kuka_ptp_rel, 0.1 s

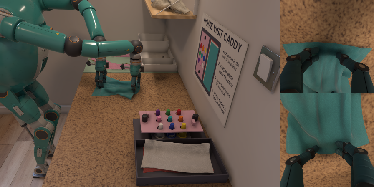R joints 86 28 -51 37 67 -86 -53, 653 -184 797, 0 1 -100, 25 97 1, 42, tips 0 -31 145, 12 29 147, -12 29 146. L joints 122 3 -120 61 -51 54 142, 468 -137 797, 0 -1 -100, 25 97 -1, 43, tips 0 31 145, 12 -29 147, -12 -29 146. Torso joints 444. Base. Camera 605 -1259 1411, 6 85 -52, 100 -5 3

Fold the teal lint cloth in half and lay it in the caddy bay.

R: GRIP(43.9)
R: SET_index({index_x 0.0, index_y 1.1, index_z 1.1})
L: PTP_REL {A1 0.13, A2 0.24, A3 0.02, A4 0.27, A5 0.01, A6 -0.02, A7 -0.02}
L: GRIP(42.1)
